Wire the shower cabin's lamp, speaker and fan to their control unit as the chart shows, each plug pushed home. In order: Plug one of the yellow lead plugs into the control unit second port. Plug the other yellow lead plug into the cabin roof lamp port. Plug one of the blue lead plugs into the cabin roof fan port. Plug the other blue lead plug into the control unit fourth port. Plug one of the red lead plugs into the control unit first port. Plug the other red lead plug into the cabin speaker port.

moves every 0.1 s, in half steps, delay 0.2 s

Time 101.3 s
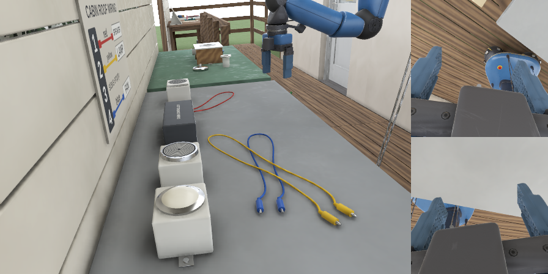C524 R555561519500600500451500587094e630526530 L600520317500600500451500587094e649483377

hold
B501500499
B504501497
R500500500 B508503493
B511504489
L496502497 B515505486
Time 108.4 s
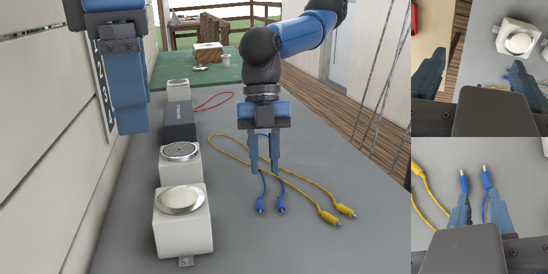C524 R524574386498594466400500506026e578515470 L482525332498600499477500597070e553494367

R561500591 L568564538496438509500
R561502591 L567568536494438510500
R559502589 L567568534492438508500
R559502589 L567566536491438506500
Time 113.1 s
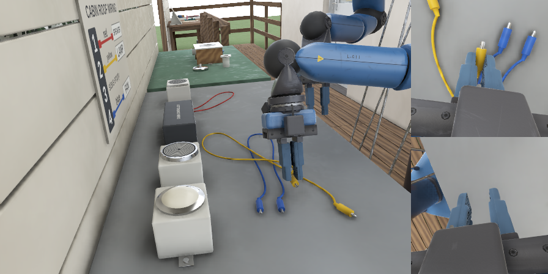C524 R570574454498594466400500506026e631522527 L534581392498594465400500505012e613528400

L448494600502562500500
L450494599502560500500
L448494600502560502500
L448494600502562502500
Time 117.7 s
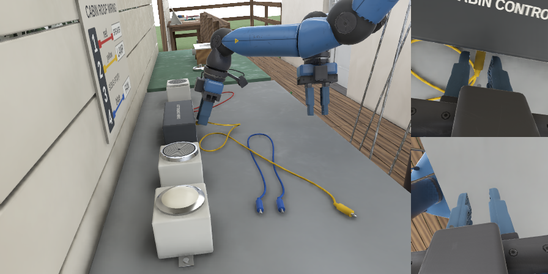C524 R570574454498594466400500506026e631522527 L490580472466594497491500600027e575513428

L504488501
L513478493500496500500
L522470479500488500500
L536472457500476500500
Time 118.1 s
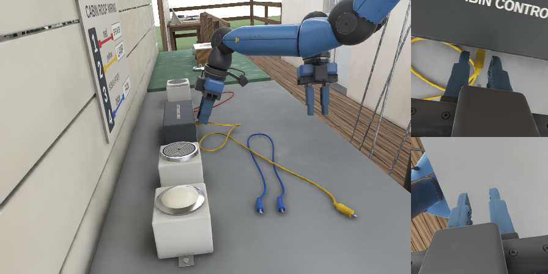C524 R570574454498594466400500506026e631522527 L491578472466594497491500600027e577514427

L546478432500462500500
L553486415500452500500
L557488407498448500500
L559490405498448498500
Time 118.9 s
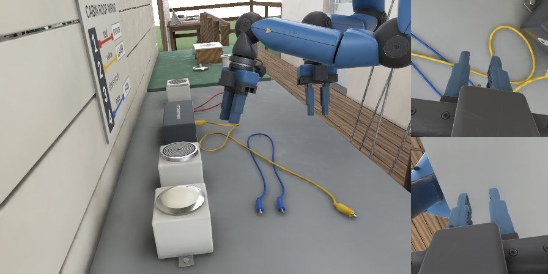C524 R570574454498594466400500506026e631522527 L513570439474594479435499576027e597525410

L561500405500446498500
L561506407500446498500
L561512407498446498500
L561516407498446500500
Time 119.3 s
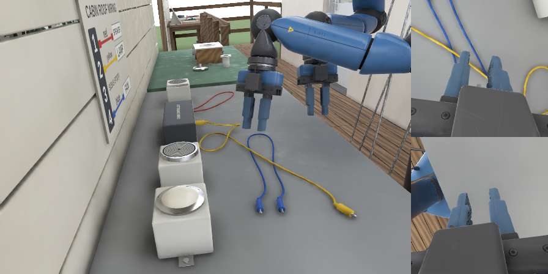C524 R570574454498594466400500506026e631522527 L526569418485594470410500544027e608527403

L562518408498446500500
L562518410498448498500
L562516410500448498500
L560516411500448500500
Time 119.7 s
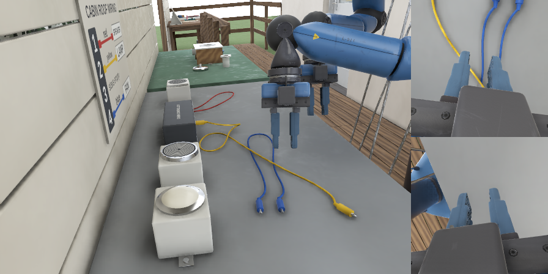C524 R570574454498594466400500506026e631522527 L539573398498594466400500504027e618528398

L557516416498450500500
L548514430498458498500
L532510452498472498500
L517506474498484500500
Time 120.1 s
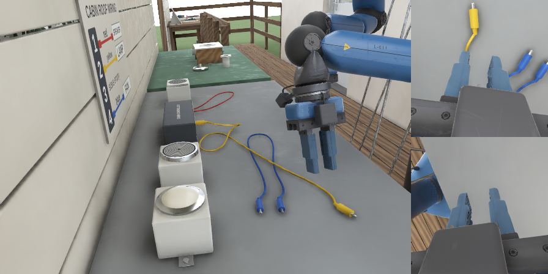C524 R570574454498594466400500506026e631522527 L552576379511594469406500467027e626527399

L506502490
hold
L500500500
hold
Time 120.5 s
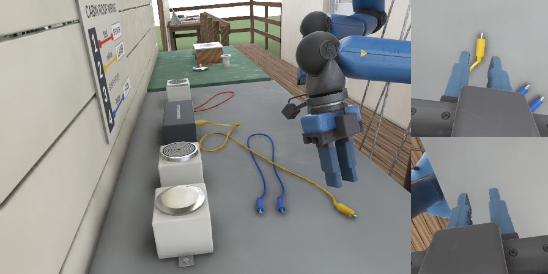C524 R570574454498594466400500506026e631522527 L555577374515594469410500457027e626527400

L502506498500498500500
L501516494500494500500
L502528489500492500500
L503538487500490500500
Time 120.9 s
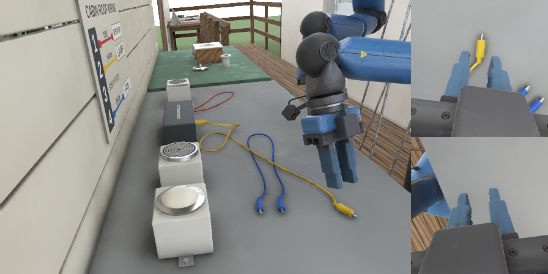C524 R570574454498594466400500506026e631522527 L556579374515594469411500455027e626527400

L502540491500492500500
L501534496
L500524498
L500512500
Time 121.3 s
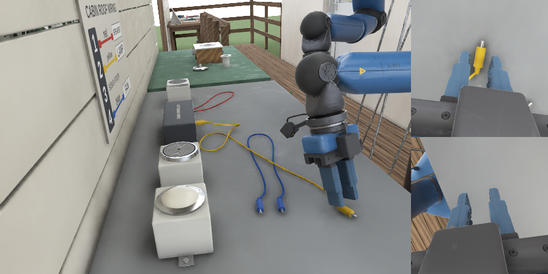C524 R570574454498594466400500506026e631522527 L556587372517594470413500450027e625527400

L500506500
hold
hold
L500498500500500500473
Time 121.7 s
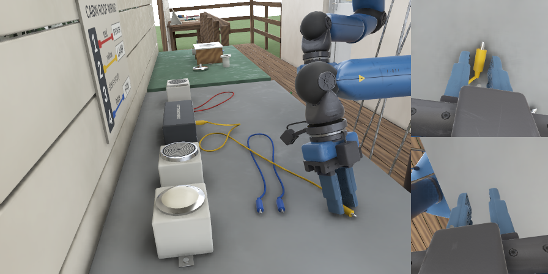C524 R570574454498594466400500506026e631522527 L556589372517594470413500451027e625527400

hold
hold
hold
hold
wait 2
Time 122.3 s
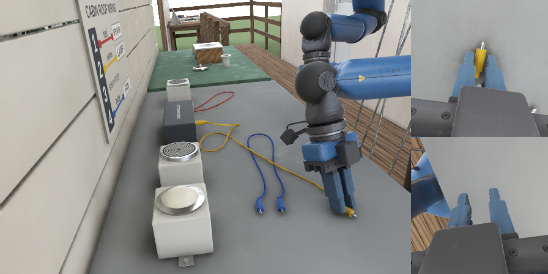C524 R570574454498594466400500506026e631522527 L556589372517594470413500451012e625527400

hold
L500490500
L498480498500502500500
L489472496500512500500
L477468491500526500500
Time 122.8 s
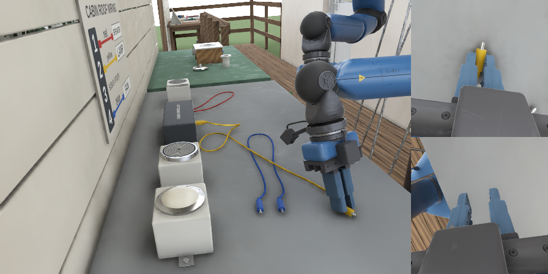C524 R570574454498594466400500506026e631522527 L556588372517594470413500451011e625527400

L464476484500544500500
L452486478500558500500
L445492475500564500500
L443494476500566500500
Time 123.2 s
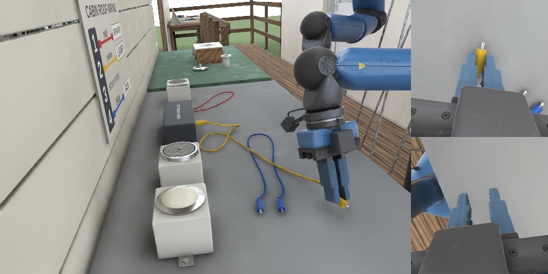C524 R570574454498594466400500506026e631522527 L550582369509594467403500474011e623527400

L444492478500568500500
L442492478500570500500
L444494478500568500500
L444492480500568502500
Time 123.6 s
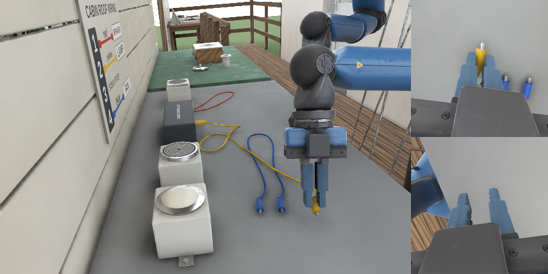C524 R570574454498594466400500506026e631522527 L537581364492594467403501525011e619528400

L444492480500568502500
L444494480500568500500
L445494482500568500500
L447492481498568500500
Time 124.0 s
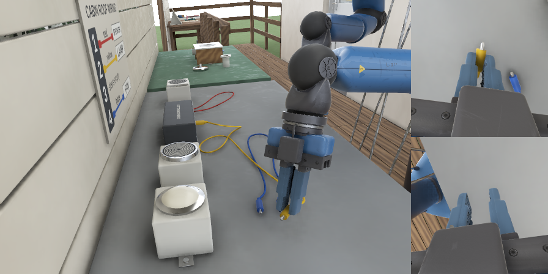C524 R570574454498594466400500506026e631522527 L525579359476594476429500570011e613528398

L449492483500566500500
L454494486500560500500
L467494489500546500500
L480496492500530500500
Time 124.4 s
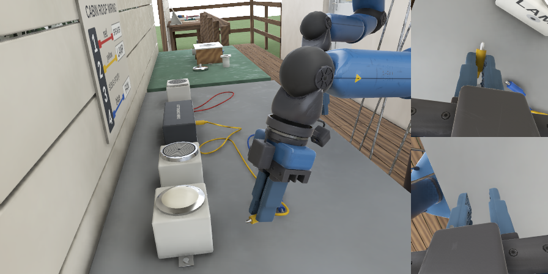C524 R570574454498594466400500506026e631522527 L513578355468594491472500596011e603527393

L491498496500514502500
hold
hold
hold
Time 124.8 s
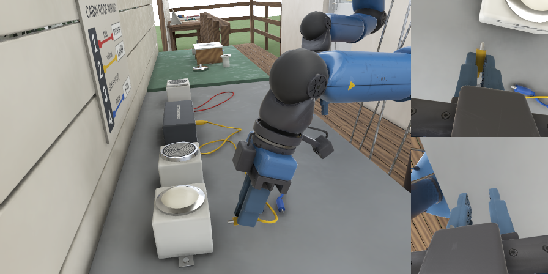C524 R570574454498594466400500506026e631522527 L509577354466594497490500600011e600526391

hold
hold
hold
L495504515
L488508531500502498500
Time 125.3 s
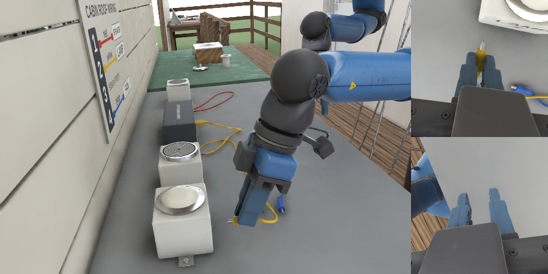C524 R570574454498594466400500506026e631522527 L509577354466594497490500600011e601526391

L481510543
L475512543
L474510528
L474502512500500502500
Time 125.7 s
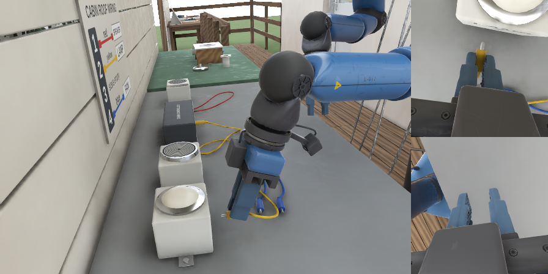C524 R570574454498594466400500506026e631522527 L505580362467594497491500600011e599526392

L478500501
L481500498
L481500498
L477500497
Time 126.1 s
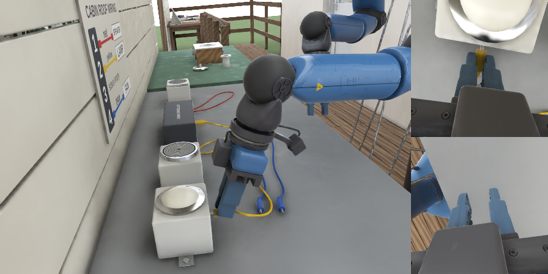C524 R570574454498594466400500506026e631522527 L501580363467594497491500600011e596525392

L475500497
L474500495
L479500497
L483500498
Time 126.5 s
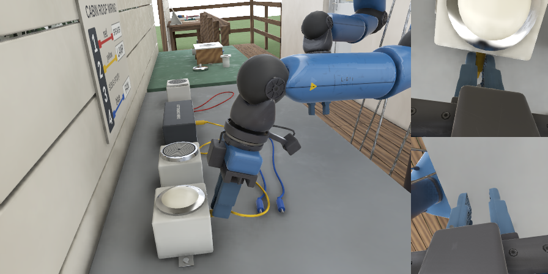C524 R570574454498594466400500506026e631522527 L499580363468595497491500600011e593524391

L489500498
L496500499
L498500500
L500500500
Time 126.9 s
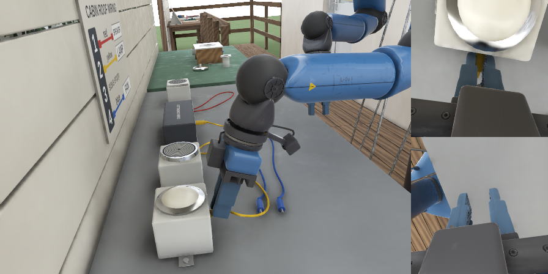C524 R570574454498594466400500506026e631522527 L499580363467594497491500600011e594525391

L500500500
hold
hold
R493500487 L500500500500500500515
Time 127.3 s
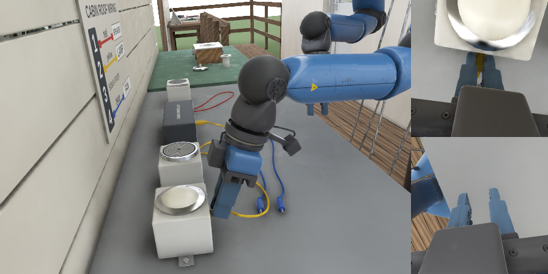C524 R570574454498594466400500506026e631522527 L499580363466594497491500600011e594525391

R486500472
R472500449
R460502429
R455502416
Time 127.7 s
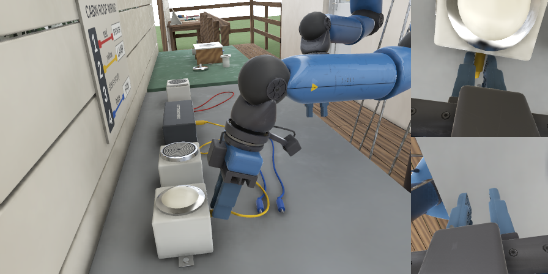C524 R566574448498594466400500506026e625524523 L499580363466594497491500600026e594525391

R452502412 L500498500
R451502410 L504492501
R451502410498500500500 L508484500
R451502410 L519474494
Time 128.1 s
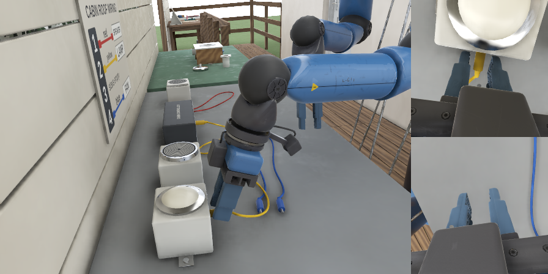C524 R556575428498594466400500506026e609528508 L499580363466594497491500600026e595525392

R451502410 L533470484
R452502412 L552474468
R452502412 L567478452
R451502410 L578482444
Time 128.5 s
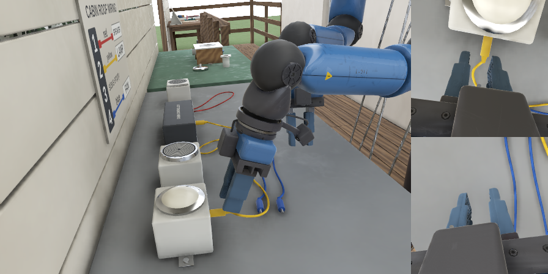C524 R545576408498594466400500506026e595525491 L507574359466594497491500600026e600526392

R451502410 L581486441
R453502416 L578488444
R456500424 L571488449
R469500443 L553492462
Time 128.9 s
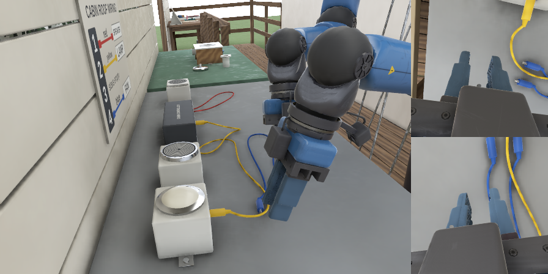C524 R534577389498594466400500506026e583517473 L524570347466594497491500600026e609527394

R480500466 L534494476
R491500486 L516496490
hold
hold
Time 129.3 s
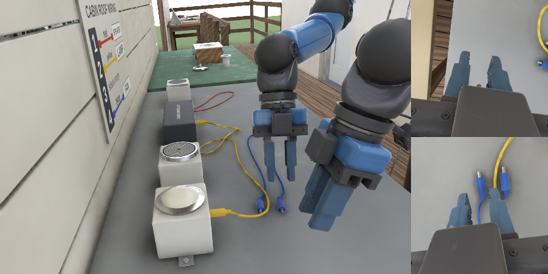C524 R529577380498594466400500506026e577511464 L532569341466594497491500600026e611527395

hold
R499518496500498500496
R498538490
R498546492
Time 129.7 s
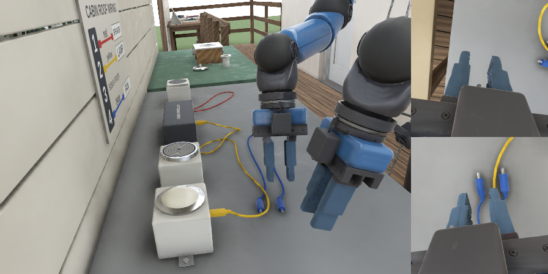C524 R529579380498594466400500505026e576511464 L532569341466594497491500600026e611527395

R501546494
R502534498 L500500500
R500518500
R500506500
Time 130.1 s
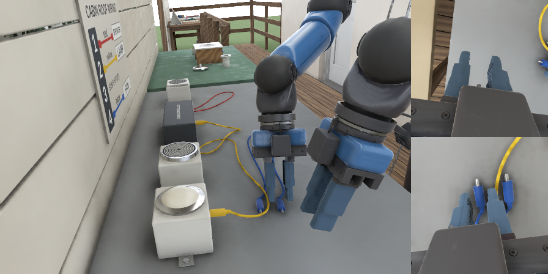C524 R529588378498594466400500505022e574507460 L532569341466594497491500600026e611527395

hold
R500502502500500500478
hold
hold
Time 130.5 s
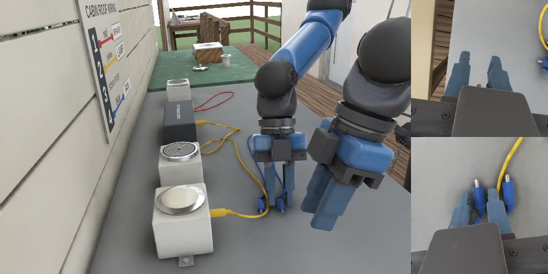C524 R529589378498594465400500505022e574507459 L532569341466594497491500600026e611527395

hold
hold
hold
hold
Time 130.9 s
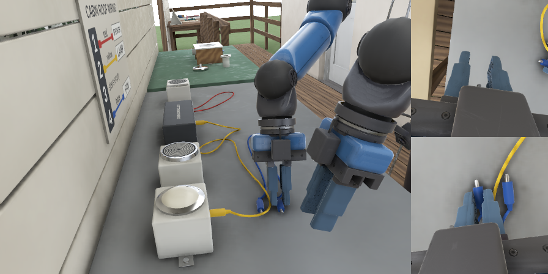C524 R528589378498594465400500505011e574507460 L532569341466594497491500600026e611527395

hold
R502494502
R501482504
R496470517500504500500
R492466539500510500500
R486472567500516500500
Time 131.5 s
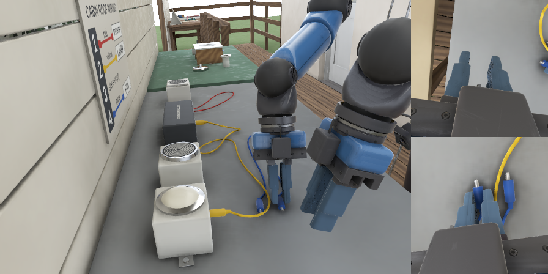C524 R528586379498594466400500506011e575509462 L532569341466594497491500600026e611527395

R479480589500522500500
R475486600500526500500
R476488604500526500500
R476488604500526500500
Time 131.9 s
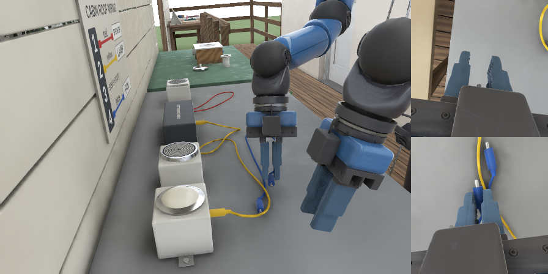C524 R525581395493594466402500519011e582519477 L532569341466594497491500600026e611527395

R474488604500526500500
R474488604500526500500
R474488606502526500500
R476488606502526500500
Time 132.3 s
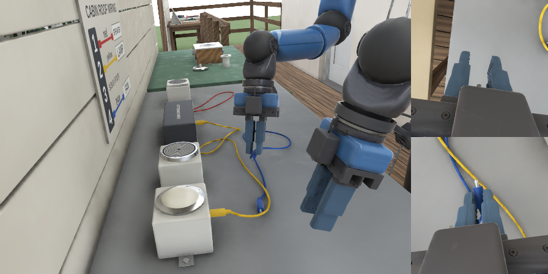C524 R520578417487594467408500538011e589524491 L532569341466594497491500600026e611527395

R476488604500526500500
R474488604500526500500
R476488606502526500500
R476490606502526500500
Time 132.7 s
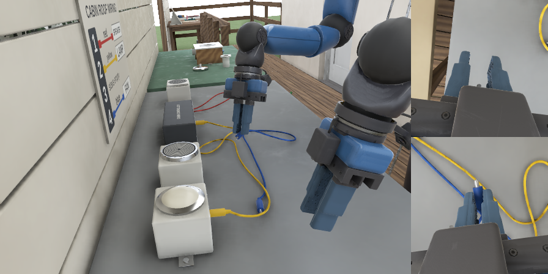C524 R514575441481594470417500555011e595526499 L532569341466594497491500600026e611527395

R474492606500526500500
R474496606500526502500
R474502604502526502500
R476506606502526500500
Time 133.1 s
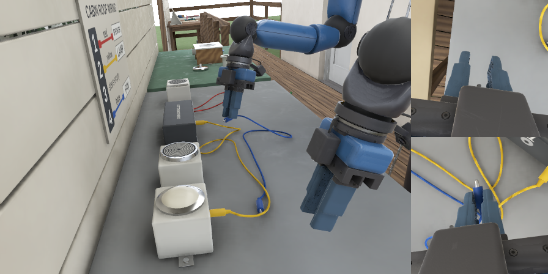C524 R509573464476594474429501570011e599527504 L532569341466594497491500600026e611527395

R474506606500526500500
R474506606500526500500
R475506608502526500500
R474506606502526502500
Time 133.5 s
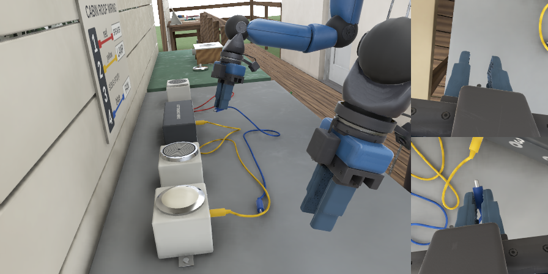C524 R504574487471594479444501583011e600527506 L532569341466594497491500600026e611527395

R474504606502526502500
R477506608502526500500
R476506606500526500500
R476506606500526500500
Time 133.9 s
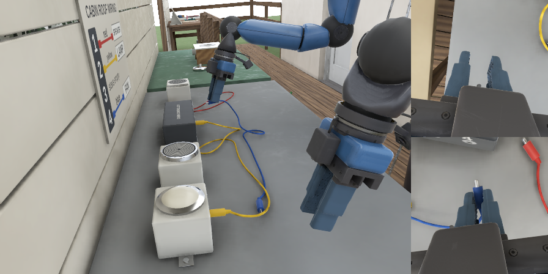C524 R499575510468594486461501592011e596527508 L532569341466594497491500600026e611527395

R476504606502526500500
R478504603502524500500
R480504595502522500500
R485504569502518500500
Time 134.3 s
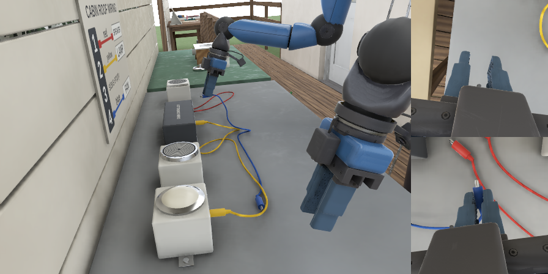C524 R494577534466594492480501598011e588525513 L532569341466594497491500600026e611527395

R489502543500512502500
R496500519
R501498506
hold
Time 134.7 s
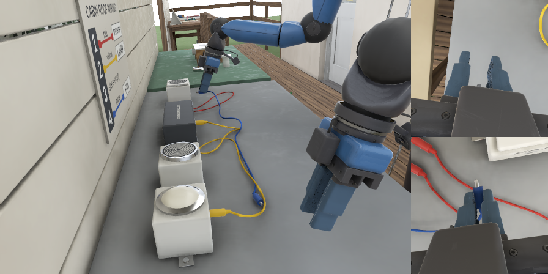C524 R491577547465594496491501600011e584524517 L532569341466594497491500600026e611527395

hold
hold
hold
hold
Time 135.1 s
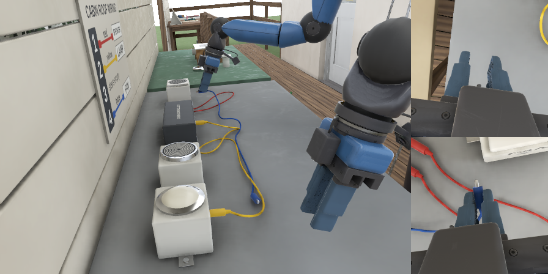C524 R491577547465594496491501600011e585524517 L532569341466594497491500600026e611527395

hold
R497502513
R494504530502500498500
R492506549
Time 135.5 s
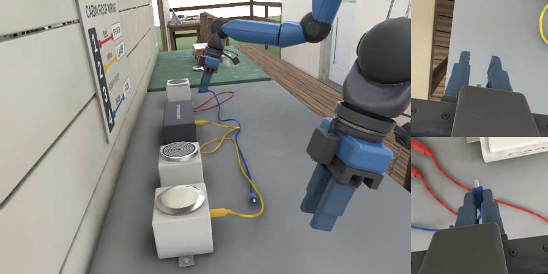C524 R491577548465594496491501600011e584524517 L532569341466594497491500600026e611527395

R489510560
R483510553
R478506538
R478502521
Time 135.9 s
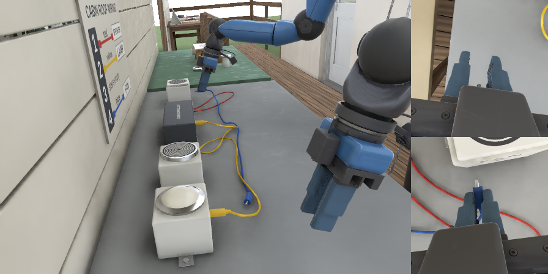C524 R489579559466594497491500600011e578521523 L532569341466594497491500600026e611527395

R479500507
R481500498
R481498498
R477498497
